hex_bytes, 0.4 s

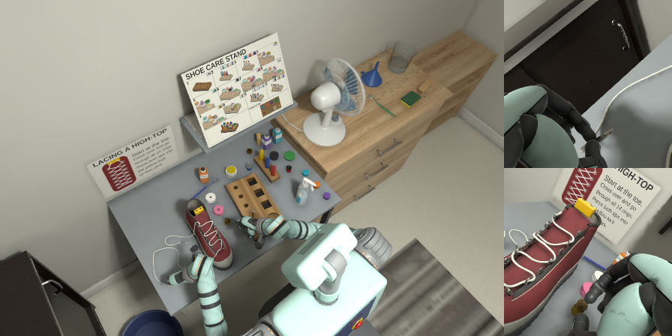R 2 1360 603, -28 96 -7, -66 -13 74, 7, tips 14 26 90, 15 53 92, 6 36 62. L -243 1459 451, -9 97 23, 90 -2 44, 0, tips 15 -32 91, 16 -44 92, 6 -37 55. Base. Camera 1505, 2 83 55, 100 -3 0

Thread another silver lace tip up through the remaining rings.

8CC8468277C082C44AEB5800800800800800800800800800892B1263D764A207F3FFF800800800800800800800800800800800800
